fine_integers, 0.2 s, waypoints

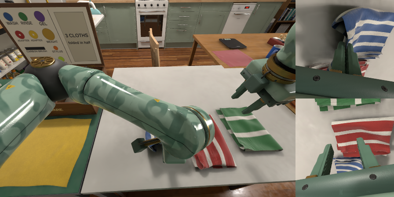R 465 -288 945, 17 1 -98, -97 -18 -17, 45. L 390 -60 835, 32 1 -95, 95 0 32, 3. Base. Head 0 46. Camera 220 0 1217, 70 0 -72, 0 -100 0
46491,-28774,94496,-23145,19357,-1965,4468,38967,-6030,83509,20468,20558,3444,302,0,0,0,2,7998

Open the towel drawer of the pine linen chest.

46495,-28772,94490,-23145,19357,-1966,4468,39319,-5997,84358,20467,20550,3454,0,0,2,-2,10,7999
